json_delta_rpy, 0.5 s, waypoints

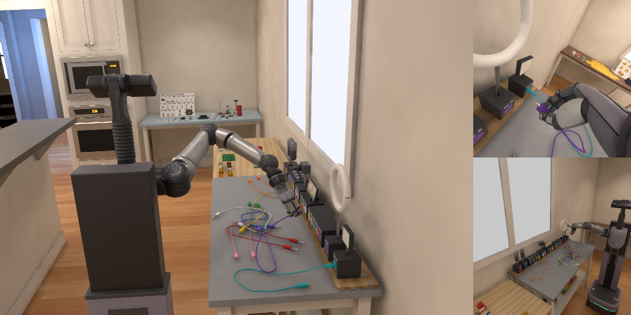R 21 -589 993, 0 -42 -91, -100 0 0, 8, tips 15 29 104, 20 50 106, 4 50 105, -10 45 102. Base. Camera -1206 -336 1582, 96 -3 -29, -5 -100 -4

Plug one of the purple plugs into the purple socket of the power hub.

{"arm": {"position": {"x": 58.2, "y": -7.8, "z": -108.0}, "rotation": {"roll": 12.3, "pitch": -0.2, "yaw": -0.1}, "grip": 0.00, "thumb": {"thumb_x": 1.7, "thumb_y": 27.4, "thumb_z": -13.1}, "index": {"index_x": -3.1, "index_y": -17.8, "index_z": -7.9}, "middle": {"middle_x": 0.0, "middle_y": -8.0, "middle_z": -3.6}, "ring": {"ring_x": 0.3, "ring_y": -3.0, "ring_z": -1.5}}, "base": {"forward": 0.4, "left": 0.0, "turn_left": 0.0}}
